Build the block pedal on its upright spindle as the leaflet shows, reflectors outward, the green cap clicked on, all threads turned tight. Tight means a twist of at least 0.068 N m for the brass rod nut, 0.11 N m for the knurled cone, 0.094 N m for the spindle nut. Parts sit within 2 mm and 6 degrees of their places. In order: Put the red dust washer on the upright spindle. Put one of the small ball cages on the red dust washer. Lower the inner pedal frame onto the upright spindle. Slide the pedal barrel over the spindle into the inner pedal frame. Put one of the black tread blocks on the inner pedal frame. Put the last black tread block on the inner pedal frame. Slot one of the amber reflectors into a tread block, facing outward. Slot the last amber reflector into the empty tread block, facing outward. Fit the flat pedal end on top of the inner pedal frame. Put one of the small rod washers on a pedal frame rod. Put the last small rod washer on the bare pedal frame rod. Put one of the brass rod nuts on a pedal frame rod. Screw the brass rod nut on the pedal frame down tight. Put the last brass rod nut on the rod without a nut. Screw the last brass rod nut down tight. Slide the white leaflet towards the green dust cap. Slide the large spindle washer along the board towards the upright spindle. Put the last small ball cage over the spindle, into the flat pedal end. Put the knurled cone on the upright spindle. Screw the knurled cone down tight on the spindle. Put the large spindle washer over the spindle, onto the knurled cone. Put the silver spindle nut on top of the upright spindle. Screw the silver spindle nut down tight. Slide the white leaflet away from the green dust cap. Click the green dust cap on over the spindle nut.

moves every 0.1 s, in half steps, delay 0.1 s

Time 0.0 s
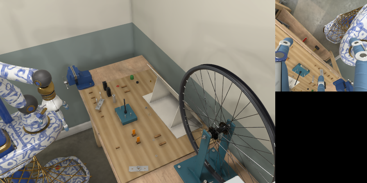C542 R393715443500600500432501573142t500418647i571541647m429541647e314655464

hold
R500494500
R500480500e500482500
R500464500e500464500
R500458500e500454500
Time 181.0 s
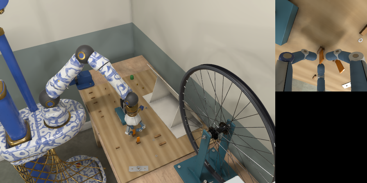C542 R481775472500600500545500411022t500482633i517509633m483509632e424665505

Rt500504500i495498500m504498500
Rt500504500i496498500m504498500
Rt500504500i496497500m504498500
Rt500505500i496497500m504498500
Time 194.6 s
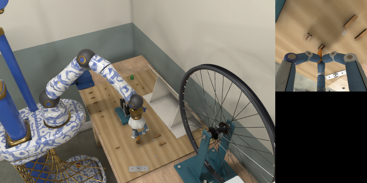C542 R488767460500600499565499424005t500489632i509506632m492505632e427665497

R488468536502418501500m502497498
R487472543499418502500
R486476544499420502500
R486476544502420501500
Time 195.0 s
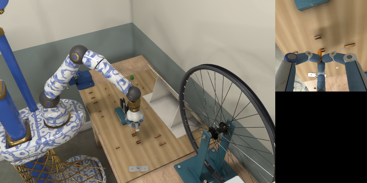C542 R485760467500600500597500474004t500489632i509505632m492505632e419659496

R486478544502418501500
R487478543501418503500
R486478544501420503500
R486478544502420501500
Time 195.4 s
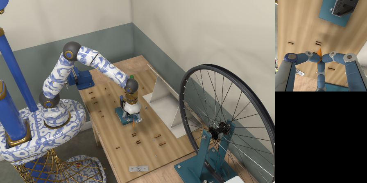C542 R482755477500600500594500533004t500489632i509505632m492505632e413654495

R486478544500418500500i497496497m501496499
R486478544500418500500
R486478544502420501500
R487476543501420503500
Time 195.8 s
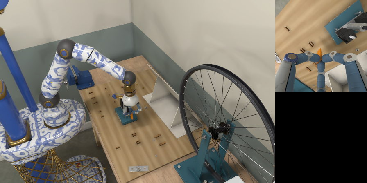C542 R479751486501600499559500580004t500489633i509505632m492505632e407650495

R487478543501418503500
R486478544502418501500
R484478544502420501500
R486476544500420500500
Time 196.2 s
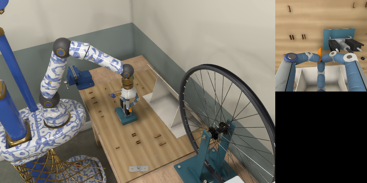C542 R476746495500600500504500600004t500489633i509505632m492505633e403648494

R488480541500434500500
R489484535502456501500
R493488521502478501500
hold
